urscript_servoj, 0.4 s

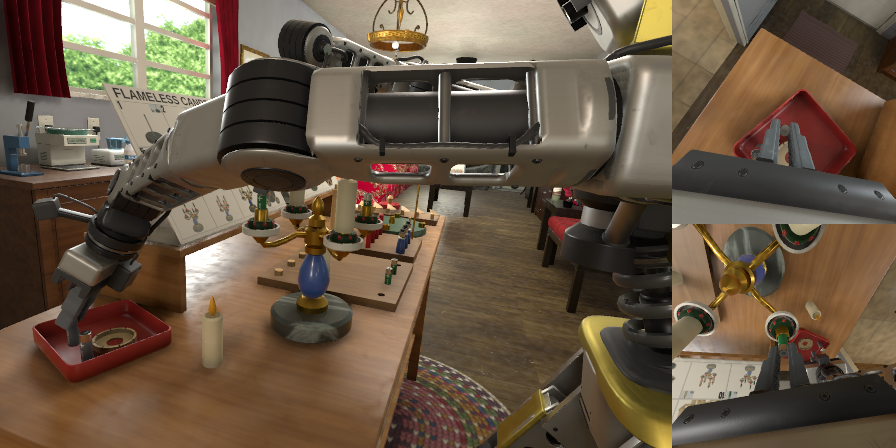R joints 104 7 -91 78 -88 83 -132, 498 52 248, 24 11 -96, -40 91 0, 13. L joints 88 16 -117 45 -98 51 59, 692 227 62, 47 17 -87, 35 -94 0, 13. Torso joints 380. Base. Camera 186 566 340, 34 -91 -24, -93 -36 7
servoj([1.8116, 0.1165, -1.5796, 1.3593, -1.5366, 1.4573, -2.3032]) # right
rq_move(226) # right
servoj([1.5397, 0.2875, -2.0392, 0.7807, -1.7157, 0.8944, 1.0344]) # left
rq_move(225) # left
set_torso([0.380])
set_base([0.000, 0.000, 0.0000])

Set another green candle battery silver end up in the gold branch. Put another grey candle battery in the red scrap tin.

servoj([1.7959, 0.1187, -1.5919, 1.3719, -1.5483, 1.4433, -2.2932]) # right
rq_move(255) # right
servoj([1.5160, 0.2772, -2.0401, 0.7569, -1.7200, 0.8767, 1.0324]) # left
rq_move(255) # left
set_base([0.000, 0.000, -0.0002])
